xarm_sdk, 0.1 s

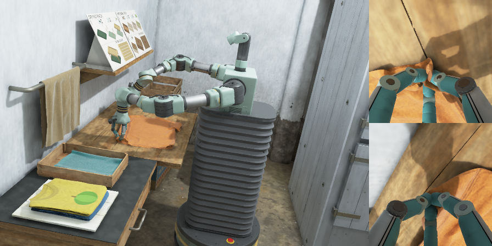R 702 -66 897, 54 5 -84, -83 -11 -54, 0, tips 0 -5 147, 5 4 148, -10 6 147. L 619 244 827, 5 0 -100, 99 16 5, 3, tips 0 5 147, 10 -7 146, -8 -7 147. Base. Camera 106 1920 1593, 9 -93 -35, -98 -14 11
right.set_servo_cartesian([701.7, -66.4, 897.0, -147.1, -0.8, -83.1])
right.set_gripper_position(0)
right.move_thumb(0.0, -4.6, 147.4)
right.move_index(5.3, 3.8, 147.7)
right.move_middle(-10.0, 6.3, 147.0)
left.set_servo_cartesian([618.7, 244.4, 826.7, 177.2, 0.4, 99.0])
left.set_gripper_position(16)
left.move_thumb(0.0, 4.9, 146.8)
left.move_index(9.8, -7.3, 146.2)
left.move_middle(-8.0, -7.2, 147.4)
base.move(0.0, 0.0, 0.0)

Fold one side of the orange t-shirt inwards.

right.set_servo_cartesian([719.0, -64.1, 884.6, -145.8, -0.7, -83.1])
right.set_gripper_position(227)
right.move_thumb(0.0, 24.0, 127.0)
right.move_index(-27.4, -15.9, 116.3)
right.move_middle(22.4, -13.2, 118.4)
left.set_servo_cartesian([622.4, 244.7, 826.0, 177.2, 0.4, 99.1])
left.set_gripper_position(199)
left.move_thumb(0.0, -22.1, 127.3)
left.move_index(-20.7, 12.0, 120.3)
left.move_middle(24.2, 14.3, 118.5)
base.move(0.0, 0.2, 0.0)
